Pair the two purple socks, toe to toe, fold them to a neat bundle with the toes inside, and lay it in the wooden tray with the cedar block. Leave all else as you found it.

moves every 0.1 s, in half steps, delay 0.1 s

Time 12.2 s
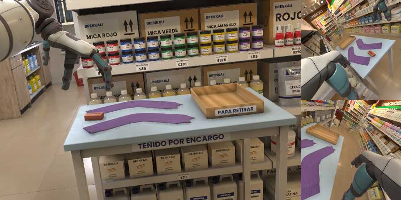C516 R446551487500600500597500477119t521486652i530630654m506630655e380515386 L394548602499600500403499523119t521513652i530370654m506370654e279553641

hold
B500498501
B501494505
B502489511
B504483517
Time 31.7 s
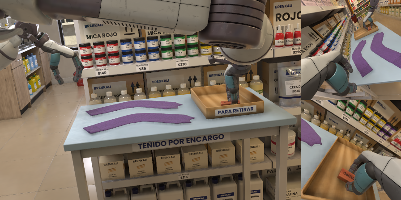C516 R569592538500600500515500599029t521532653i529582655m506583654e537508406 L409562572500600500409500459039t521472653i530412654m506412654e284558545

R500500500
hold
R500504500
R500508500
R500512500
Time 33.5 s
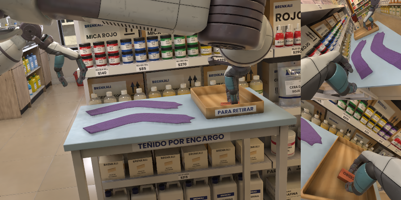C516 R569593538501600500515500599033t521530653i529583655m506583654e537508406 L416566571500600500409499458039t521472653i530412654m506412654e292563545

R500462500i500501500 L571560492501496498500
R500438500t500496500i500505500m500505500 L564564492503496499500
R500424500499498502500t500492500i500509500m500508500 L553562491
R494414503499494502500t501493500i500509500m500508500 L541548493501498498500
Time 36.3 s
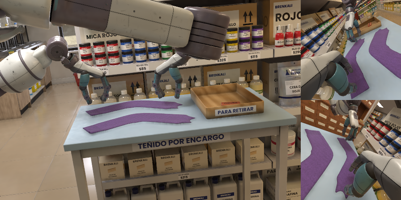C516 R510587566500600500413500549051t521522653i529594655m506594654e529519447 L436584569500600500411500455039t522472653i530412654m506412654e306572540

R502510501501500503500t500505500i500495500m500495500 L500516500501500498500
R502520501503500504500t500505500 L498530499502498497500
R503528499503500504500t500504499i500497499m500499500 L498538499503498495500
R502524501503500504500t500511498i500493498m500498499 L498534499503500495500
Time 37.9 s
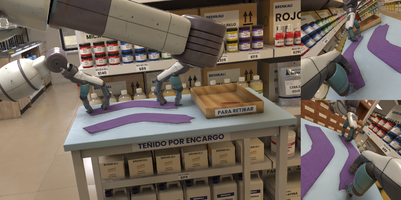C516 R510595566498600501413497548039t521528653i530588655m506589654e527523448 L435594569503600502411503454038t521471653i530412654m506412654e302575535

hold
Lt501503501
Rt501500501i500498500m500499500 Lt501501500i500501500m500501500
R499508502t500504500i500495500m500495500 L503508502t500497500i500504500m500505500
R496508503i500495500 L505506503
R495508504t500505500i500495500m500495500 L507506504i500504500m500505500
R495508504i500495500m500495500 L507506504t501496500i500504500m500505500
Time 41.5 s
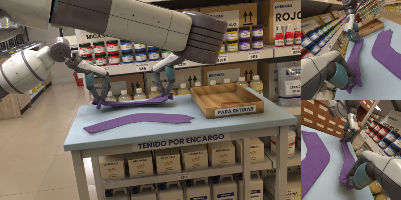C516 R506584569497600502413496549000t521548653i530561654m506560654e527521449 L440583571504600502411504454000t522455654i530438655m511439655e309572540

R502492501
hold
hold
L500500500
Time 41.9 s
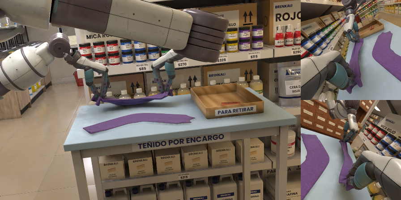C516 R506581569496600502413495549000t521548653i530561654m506560654e528520448 L440580571504600502411504455000t522455654i530438655m511439655e310572541

hold
hold
R503496486e508490486 L504494484500498500500
R508486470500498500500 L508486465
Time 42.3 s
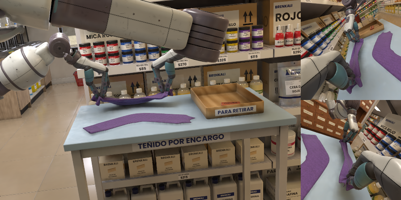C516 R506581569496600502413495549000t521548653i530561654m506560654e528519448 L440580571504600502411504454000t522455654i530438655m511439655e310572541

R516472447501496498500 L514474439499496502500
R518466427500494500500 L518466418498494503500
R522464416500494500500 L520462406498494503500
R524468412498494499500 L522466403499494502500
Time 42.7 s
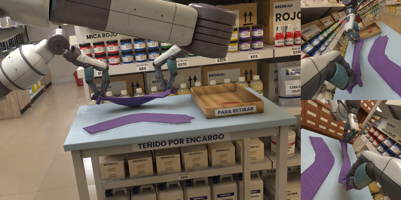C516 R509576559497600502411496546000t521548653i530561654m506560654e532516439 L443575560503600501412503452000t522455654i530438655m511439655e315574540

R521484413e519478421 L519484405499496502500
R515504417497496501500e513482423 L514504409499496502500
R508528424 L508526420
R507540435 L507538430
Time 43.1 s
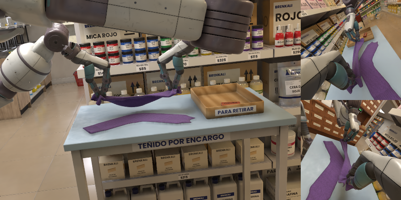C516 R513573541498600502410497543000t521548653i530561654m506560654e536512422 L446572540502600501414502449000t522455654i530438655m511439655e324579535

R502552446 L503552445499500502500e490520469
R501556457 L502556455
R502558467 L500556468
R501556473 L500556472
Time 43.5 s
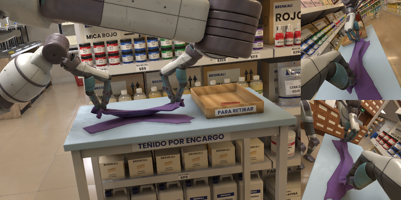C516 R514582529497600501410497543000t521548653i530561654m506560654e536513412 L448581528501600501415502448000t522455654i530438655m511439655e324583528

R502548480 L500550479
R502540485 L499542486
R500524491 L499524493
R499510497
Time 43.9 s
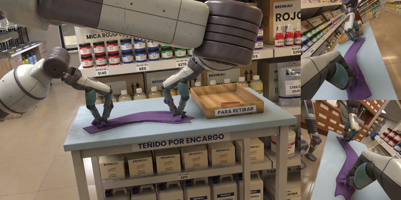C516 R515594525497600501410497543000t521548653i530561654m506560654e535517408 L448592523501600501415501448000t522455654i530438655m511439655e319586522

hold
hold
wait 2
R505500498t505532486i498480490m501494495 L497500498t504466485i499519491m496511493
R509500496t503512495i499498498m500507499 L491500495t502487494i500499499m496496498
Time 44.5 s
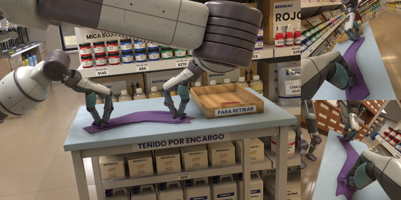C516 R515594525497600501410497543000t521548653i530561654m506560654e535517408 L448592523501600501415502448000t522455654i530438655m511439655e319586522

R510502494t501488500i499519501m500517501 L490500494t500513500i500480501m497477500
R510502494t501478501i499525500m500521501e502492497 L490500494t501523500i501475500m499472500
R509500496t501475501i500525499m500518501 L492500493t500526501i500477499m499476500
R509498496t500487500i500519498m500513500 L492502493t500513500i500486499m499489500
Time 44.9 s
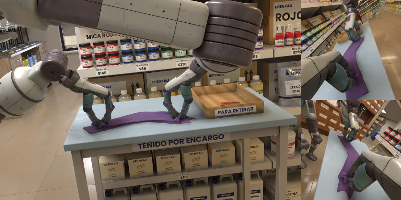C516 R517594524497600501410497543016t522540653i530576655m506576654e535516408 L446592522501600501415502448022t521463653i530422655m507419655e317586521

R509502496t500497500i500507499 L490502494t500503500i500495500m500497500
R509500496i500499501 L490500494
R506500497i500496501
Ri500496501m500500501
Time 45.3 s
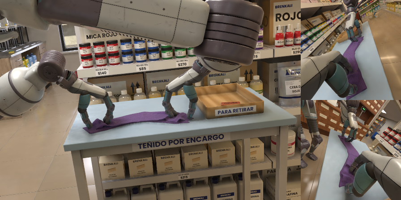C516 R519594523497600501410497543042t522527653i530592654m506588654e535515407 L444593521501600501415502448047t521476653i530409655m506408654e315587520

hold
hold
hold
R497500501t500498500i500502500m500502500
R494490503t500495500i500505500m500505500 L498502499501502498500
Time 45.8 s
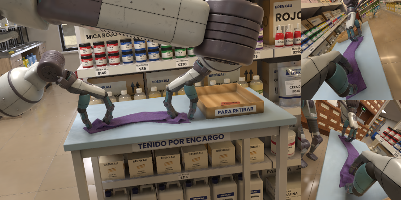C516 R519594523497600501410497543040t522527653i530588655m506588655e535515407 L444593521501600501415502448046t522476653i530409655m506408654e315587520

R486482508502500501500 L497504498502502497500
R472486514 L497506498
R462502518t500499500 L498508499501500498500
R473520512 L500508500
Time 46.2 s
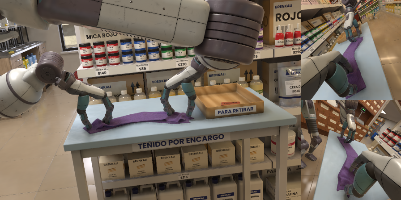C516 R516591524497600502410496543049t521523653i530593655m506593655e535515407 L443593520503600502414503449046t522476653i530409655m506408654e314586520

R490528506 L500506500
R500524500 L500506500
R501516498
R501512498
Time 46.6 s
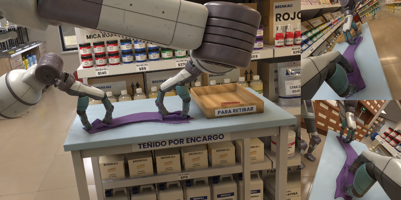C516 R512594526497600502410497543050t522522653i530593655m506593655e534517409 L443594520503600502414504449046t521475653i530409655m506408654e313586520

R502510501 L501508503
hold
hold
Lt500501501
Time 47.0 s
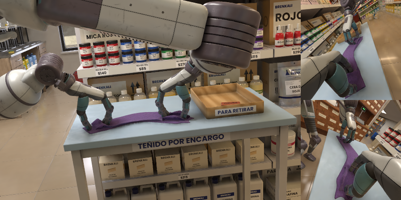C516 R512594526497600502410497543050t521522653i530593655m506593654e534517409 L443594520503600502414504449045t521475653i530409655m506408654e313587520

Lt500500501m499500500
R500508500t500504500i500496500m500496500 L503506502t500496500i500504500m500504500
R497506501t500505500i500495500m500495500 L505506503t500495500i500505500m500505500
R496506503i500495500m500495500 L506506506t500495500i500506500m500505500
R495506504t500504500i500494500m500495500 L506504506t500495500i500506500m500505500
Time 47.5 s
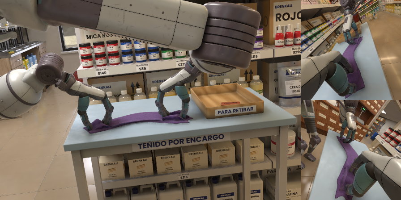C516 R512594526497600502410497543043t521526653i530589655m506589654e534517409 L444594521503600502414503449038t521471653i530413655m506413654e314587520

R495506504t500504500i500494500m500495500 L506504506t500496500i500506500m500505500
R495506504i500494500m500495500 L507504504t500495500i500506500m500505500
R496504503t500504500i500494500m500495500 L507504504t500495500i500506500m500505500
R496506503t500504500i500494500m500495500 L507504504t500495500i500506500m500505500
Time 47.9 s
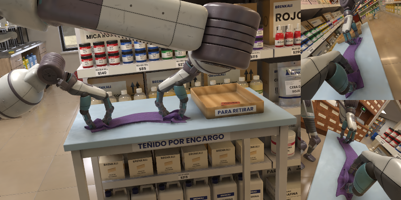C516 R510594527497600502410496543034t521528653i530583655m506584654e534518410 L445594521503600502414504449028t521467653i530419655m506418654e314587520

R495506504t501504500i500494500m500495500 L506504506t500495500i500507500m500505500
R494506503t500505500i500494500m500495500 L506506506t500495500i500507500m500505500
R494506503t500505500i500493499m500495500 L507506504t500495500i500507499m500505500
R496504503t500505500i500493499m500495500 L505506503t500495500i500508499m500505500
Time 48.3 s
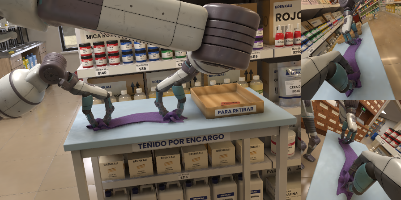C516 R509594527497600502410496543023t521533653i530576655m506578654e534518410 L446594522504600502414504449016t521462654i530426655m506424654e315587520

R496506503t500505500i500494500m500495500 L505506503t500494500i500507499m500505500
R495506504t500505500i500495500m500496500 L505506503t500494500i500506500m500505500
R495506504t500505500i500495500m500495500 L505506503t500494500i500506500m500505500
R496506503t500505500i500494500m500496500 L506506506t500493499i500507499m500505500
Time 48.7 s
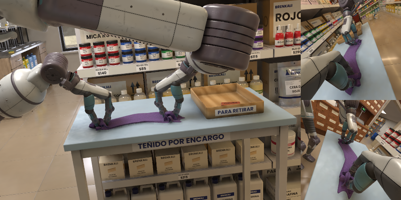C516 R508594528497600502410496543011t521538653i530569655m506571654e534518411 L447594523504600502414504449005t521457654i530433655m506430655e316587520

R496506503t500506500i500495500m500496500 L506506506t500497499m500506500
R495506504t500506499i500494499m500496500 L507506504i500503499m500506500
R496506503t500507499m500496500 Lm500506499
Rt500503499m500496500 Lt502479494i499511496m500504497
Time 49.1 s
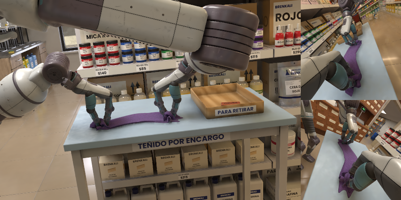C516 R507594528497600502410496543003t521541654i530563655m506567654e534519411 L448594523504600502414504449002t521459655i530436655m506436655e317587521

Rm500495500 Lt504466487i499520491m501507494
Ri500499500m500495500 Lt505457481i498527487m501511493
Rt501513497i500494498m500498499 Lm501511494
Rt503527491i499485494m500494496
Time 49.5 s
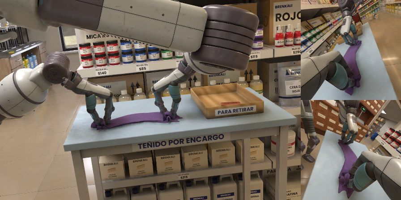C516 R506594529497600502410496543001t521540654i530562655m506563655e534519411 L448594523504600502414504449000t521456654i529436655m506437654e318587521

Rt505540484i498477489m501490494
Rt505540483i498475488m501490494
Rm501490494
Rt505539482i497474487
Rt505540482
Rm501490495
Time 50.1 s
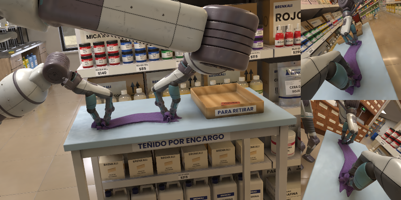C516 R507594529497600502410496543000t521544654i531562655m505561653e534519411 L448594523504600502414504449000t521456654i531436655m506437654e318587521

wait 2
Rm502490495
R500500500
R499492502
R496484503t505540482
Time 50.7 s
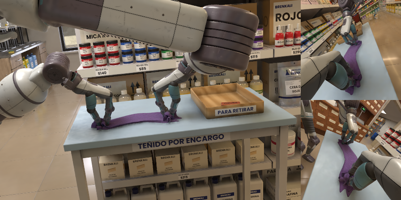C516 R506594528497600502410496543000t521544654i531562655m504560653e534519411 L448594523504600502414504449000t521456654i531436655m506437654e318587521

R490466506499500497500
R486454508497500496500
R487454507497500496500i497473487 L500506500
R491466504
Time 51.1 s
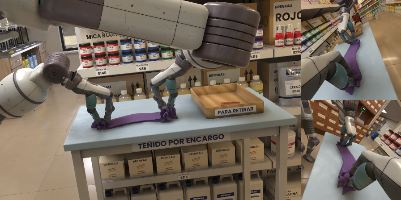C516 R504587530499600501410498543000t521545654i531563655m504560653e535516412 L448594524504600502414504449000t521456654i531436655m506437654e318587521

R496482503
R499496502t505540482
hold
hold
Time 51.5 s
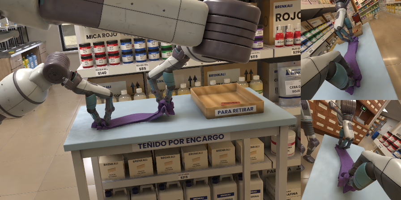C516 R503583530499600501410499543000t521545654i530562655m504560653e535515412 L448594524504600502414504449000t521456654i531436655m506437654e318587521

hold
Rm503490495
hold
hold
hold
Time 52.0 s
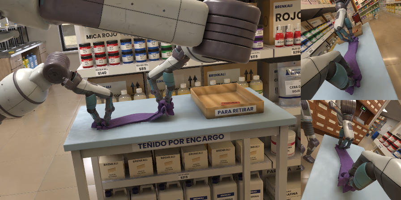C516 R503583530499600500410499543000t521545654i530562655m506560653e535515412 L448594524504600502414504449000t521456654i531436655m506437654e318587521

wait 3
R490494506501494503500 L498504499502500497500
R478486511502488508500 L499502497504500493500
R463476516506482515500 L497500496508500486500
R452472521506478522500e496512532 L497498496510500483500
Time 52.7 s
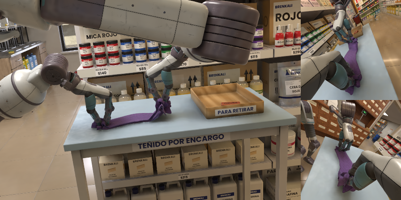C516 R500581531495600502408495538000t521545654i530562655m506560653e535516414 L449594523507600504414508449000t521456654i531436655m506437654e316587520

R444476522509474525500 L495496497511500481500
R443486521508472527500 L495496497511500481500
R444510514505474528500 L497496498510500483500
R447530509504476530500 L498498499507500488500
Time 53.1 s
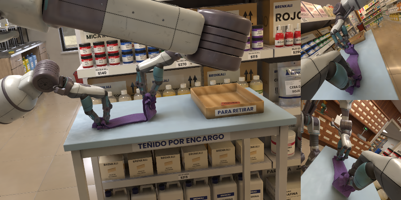C516 R488577536477597505405476519000t521545654i530562655m506560654e533520421 L448593523520597512417523450000t521455654i531435655m506437654e308588516

R454546504502480524500
R461554504501484519500e478540531
R474552501500490512500
R484544500
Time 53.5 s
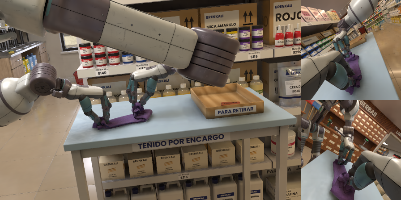C516 R478586537460592502408460506000t521545654i530562655m506560654e528530429 L448592523524596514418528450000t521455654i531435655m506437654e305588514

R492526498
hold
R500502500
hold
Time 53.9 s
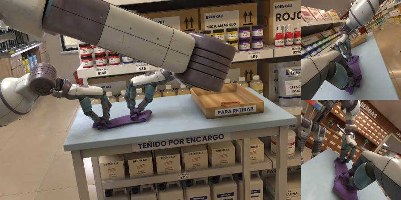C516 R476590536460592502409460505000t521545654i530563655m506560654e527533430 L448592523524596514418528450000t521455654i531435655m506437654e305588514

hold
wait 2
R500498500t504535485i498478490m501494496
Rt502513495i499501499m500509500
R503496499t500487499i500521500m500522501
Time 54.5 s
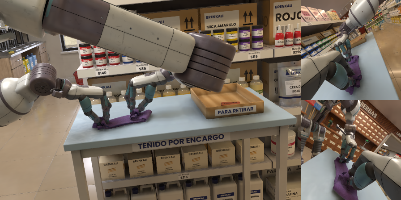C516 R476590537460592502409460505000t521546653i530564655m506563654e527533430 L448592523524596514418528450000t521455654i531435655m506437654e304588514

R503496499t501477500i500528500m500526501
R503494499t501472501i500527498m501520500
R502494501t500483500i500514499m500514500
R504482500t500490500i500504500m500507500
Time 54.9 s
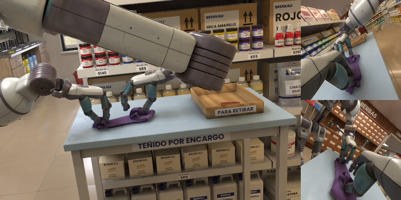C516 R477589536460592502409460505045t522525653i530593654m506588654e527533430 L448592523524596514418528450000t521455654i531435656m506436654e305588514

R509468500
R521450500501500498500i500499500
R535442499500500496500t500502500e516464495
R559454496499500490500t500504500e518458496
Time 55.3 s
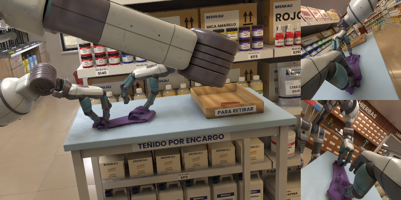C516 R480581537461592502408461505055t522518653i530594655m506594654e528530429 L448593523524596514418528450000t521455654i531435655m506436654e305588514

R580474497497500485500t500504500 L500498500
R593490497497500480500 L503490502
R599492498498502478500 L509478505498500503500
R600496497498502478500e511470501 L514464508497500505500
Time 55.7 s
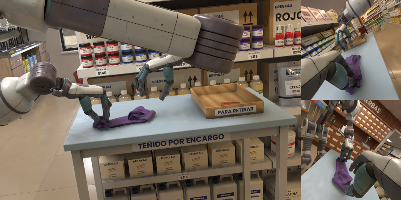C516 R497576536471596501404471506051t522522653i530593654m506594654e531523429 L449591524524596514418527450000t521455654i531435655m506437654e305588515

R600496497498502478500e511468504 L516456509496500507500
R599498498498502478500e509472508 L513458510496500507500
R598498497498502478500e507476508 L510468506497500505500
R593498497498500478500e506476510 L507482504
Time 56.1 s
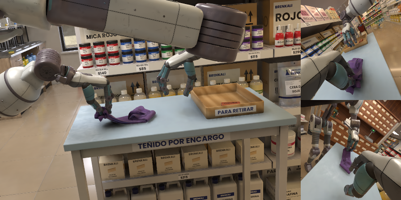C516 R519576535486599501401486508051t522522653i530593654m506594654e533517429 L451583525519598511416522450000t521455654i531435655m506437654e314587519

R586496498498500478500
R567498499498500483500
R547498499500502488500
R522500501
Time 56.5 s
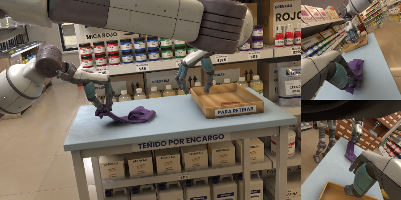C516 R537575535498600500400498509051t522522653i530593654m506594654e534513432 L452581525519598511416522450000t521455654i531435655m506437654e317587521

R507500499499500497500
hold
hold
Rt500498500i500503500m500503500 L508494507499506502500
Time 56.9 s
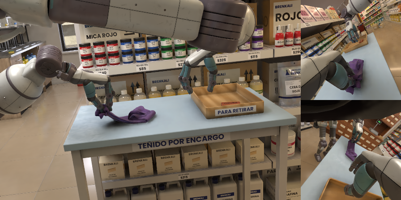C516 R538575535499600500400500509051t522522653i530593654m506594654e534512432 L452581525519598511416522450000t521455654i531435655m506437654e317587521

Rt500494500i500506500m500506500 L522484514499514502500
Rt500491500i500509500m500509500 L539472524500522500500
Rt500489500i500510500m500510500 L552468529500530500500
Rt500489500i500511500m500511500 L560468529500536500500
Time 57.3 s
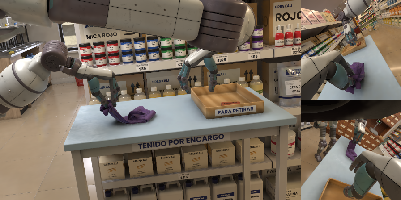C516 R538575535500600500400500509065t522515653i530601654m506601654e534512432 L457577529519598509411521460000t522455654i531435655m506437654e320584526

Rt500489500i500511500m500511500 L563472526499538497500
Rt500489500i500511500m500511500 L565482523499538493500
R500500500t500489500i500510500m500510500 L567490519500536491500
Rt500489500i500510500m500510500 L571508517501532487500
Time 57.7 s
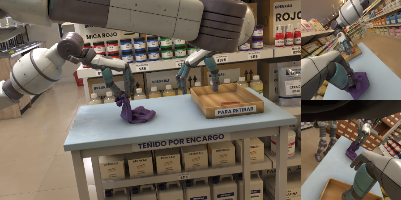C516 R538575535500600500400500509094t522501653i530616655m506615655e534512432 L471572533523597504404523486000t522455654i531435656m506437654e329575539

Rt500489500i500507501m500511500 L571526512501528487500
Rt500491499i500509499m500510500 L561546506500520488500
R500500500 L550550505500514488500
L530552503
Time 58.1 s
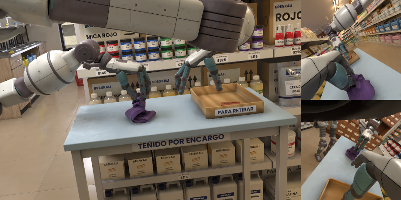C516 R538575535500600500400500509119t521487652i530629654m506629655e534512432 L486579536531595499405531504000t522455654i531435656m506437654e336573542

L517544503498502495500
L507526499
hold
hold
